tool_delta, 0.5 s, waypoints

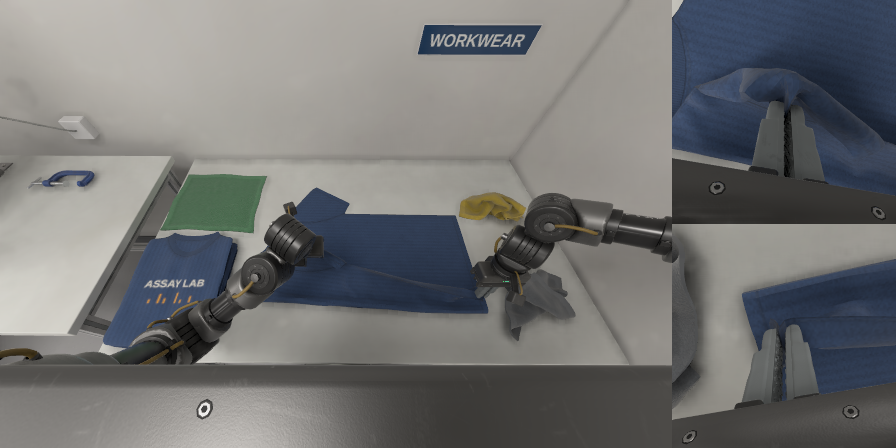R 401 660 231, -1 99 -14, -100 -1 0, 5. L -84 587 318, 1 93 37, 100 0 0, 3. Base. Head 0 55. Camera 1496, 0 82 57, 100 0 0

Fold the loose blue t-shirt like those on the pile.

R499500500501500500502 L500500501500501500497 B500500500 E500500
